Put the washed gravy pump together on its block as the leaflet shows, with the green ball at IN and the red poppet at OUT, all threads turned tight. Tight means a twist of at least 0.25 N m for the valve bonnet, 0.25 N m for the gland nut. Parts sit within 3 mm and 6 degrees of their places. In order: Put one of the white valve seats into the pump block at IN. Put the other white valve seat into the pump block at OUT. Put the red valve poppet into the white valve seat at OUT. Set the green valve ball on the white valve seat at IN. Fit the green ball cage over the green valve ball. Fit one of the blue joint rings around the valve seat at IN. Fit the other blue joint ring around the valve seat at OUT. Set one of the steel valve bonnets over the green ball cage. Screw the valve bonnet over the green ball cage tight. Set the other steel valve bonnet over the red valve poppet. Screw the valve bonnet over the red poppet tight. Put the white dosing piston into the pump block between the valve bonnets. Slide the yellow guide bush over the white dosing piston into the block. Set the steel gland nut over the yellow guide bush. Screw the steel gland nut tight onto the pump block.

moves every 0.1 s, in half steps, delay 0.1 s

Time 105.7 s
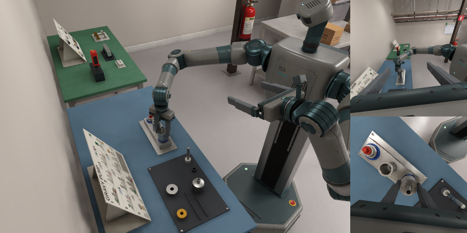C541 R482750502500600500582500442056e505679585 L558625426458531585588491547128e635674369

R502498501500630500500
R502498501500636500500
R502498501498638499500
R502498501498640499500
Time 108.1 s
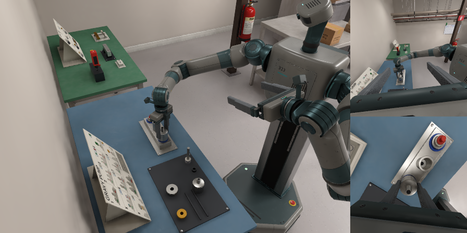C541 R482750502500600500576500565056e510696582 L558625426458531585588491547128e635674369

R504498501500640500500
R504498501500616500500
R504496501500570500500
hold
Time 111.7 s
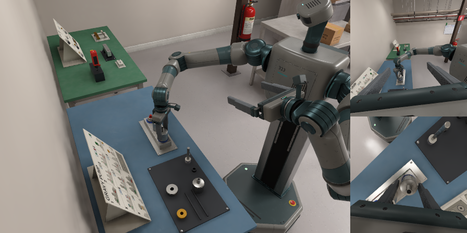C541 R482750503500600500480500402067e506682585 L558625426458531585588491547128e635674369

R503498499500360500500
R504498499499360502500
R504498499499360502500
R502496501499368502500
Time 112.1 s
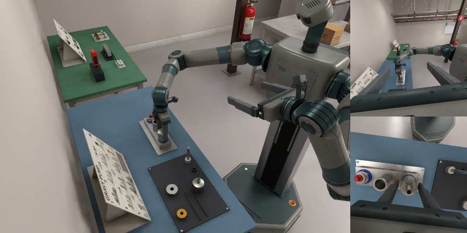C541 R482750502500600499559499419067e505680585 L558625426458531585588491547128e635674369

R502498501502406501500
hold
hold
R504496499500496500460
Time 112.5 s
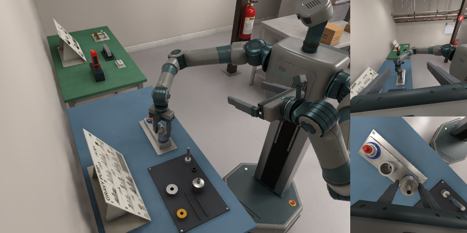C541 R482750502500600500586500450067e505679585 L558625426458531585588491547128e635674369

R504496501500500500460
R504496501500500500460
R502496501500500500490
R502496501500508500490
R502496501500546500490
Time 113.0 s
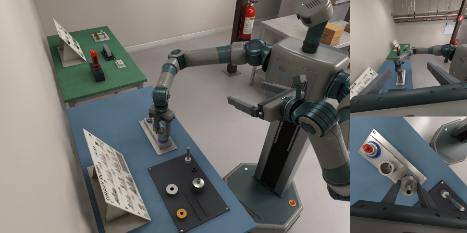C541 R482750502500600500587500450055e505679585 L558625426458531585588491547128e635674369

R502498501500590500500
R502498501500622500500
R502498501500634500500
R502498501500638500500
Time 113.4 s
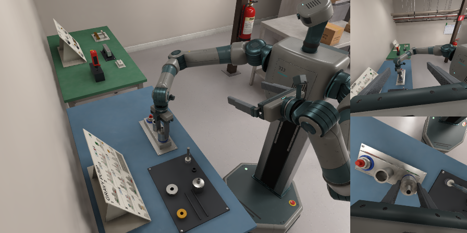C541 R482750502500600500551500414055e505681585 L558625426458531585588491547128e636674369

R502498501500640500500
R502498501500640500500
R501498503500640500500
R501498503500638500500e501508496
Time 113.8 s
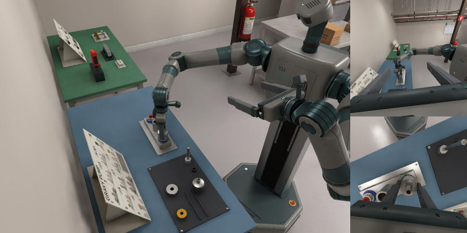C541 R482750502500600500472500404055e506684584 L558625426458531585588491547128e635674369

R501498503500638500500
R501498503500640500500
R501498503500640500500
R501498503500640500500
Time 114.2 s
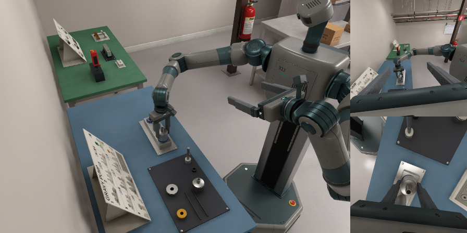C541 R482751502500600500416500446055e506684584 L558625426458531585588491547128e636674369

R503498503500640500500
R503498503500640500500
R503498503500638500500
R503498503500638500500
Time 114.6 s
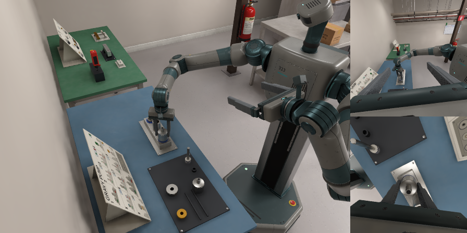C541 R482751502500600500407500536055e507688584 L558625426458531585588491547128e636674369

R503498503500638500500
R503498503500640500500
R503498503500640500500
R503498503500640500500
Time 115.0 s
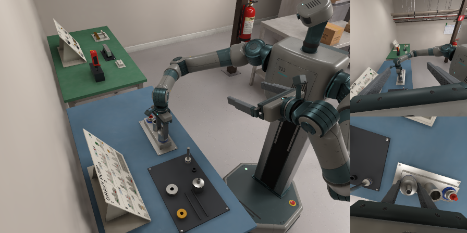C541 R482751502500600500453500588055e508690583 L558625426458531585588491547128e635674369

R504498501500640500500
R504498501500638500500
R504498501500638500500
R504498501500638500500
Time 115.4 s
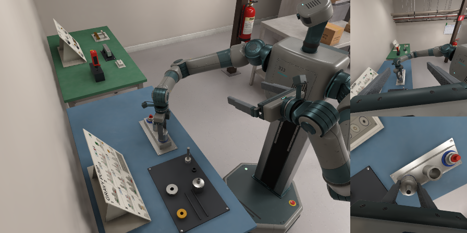C541 R482751502500600500542500591055e509695582 L558625426458531585588491547128e635674369

R504498501500640500500
R504498501500640500500
R504498501500632500500
R504498501500594500500
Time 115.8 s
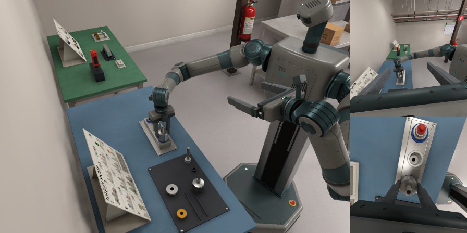C541 R482751502500600500595500531055e511699581 L558625426458531585588491547128e636674369

hold
hold
R502496501500504500500
hold
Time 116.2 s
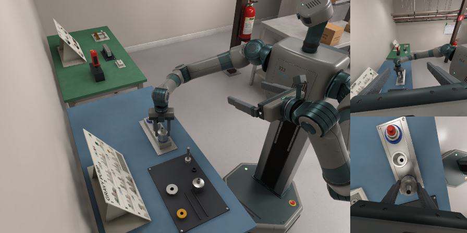C541 R482751502500600500600500500055e512700581 L558625426458531585588491547128e636674369

hold
R502496501500500500511
hold
hold
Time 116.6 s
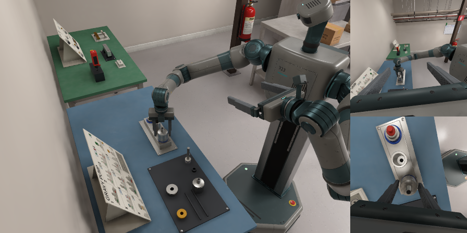C541 R482751503500600500600500500066e512700581 L558625426458531585588491547128e635674369

hold
R504498499500476500500
R504498499499434502500
R504498501499396502500
R502498501500374500500
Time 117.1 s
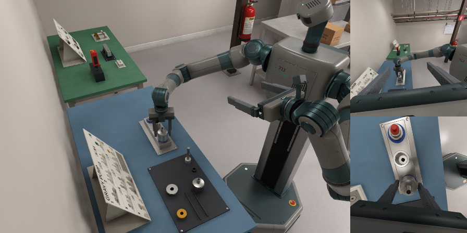C541 R482751502500600500598500521066e511699581 L558625426458531585588491547128e635674369

R502496501500368500500
R502498501500366500500
R502498501499366502500
R502498501500366500500
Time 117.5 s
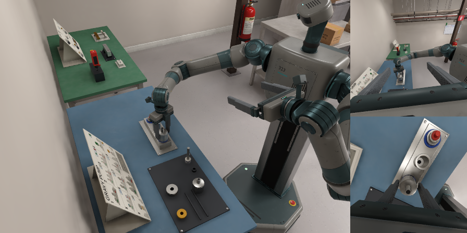C541 R482751502500600500563500578066e510695582 L558625426458531585588491547128e635674369

R502496501500366500500
R503496499500366500500
R504498501500366500500
R504496499500364500500
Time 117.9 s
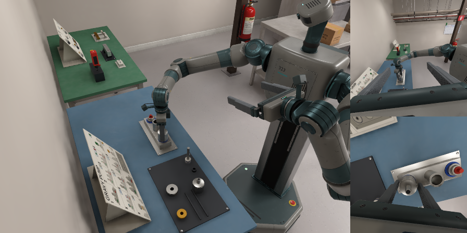C541 R482751503500600500479500598066e508691583 L558625426458531585588491547128e635674369

R502496501500366500500
R502496501500366500500
R502498501500366500500
R503498499500366500500
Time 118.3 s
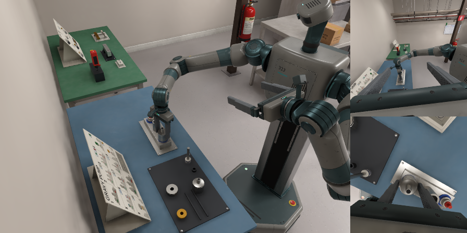C541 R482751503500600501415500553066e507688584 L558625426458531585588491547128e635674369

R503498499500366500500
R503498499500366500500
R504498501500364500500
R502496501500364500500
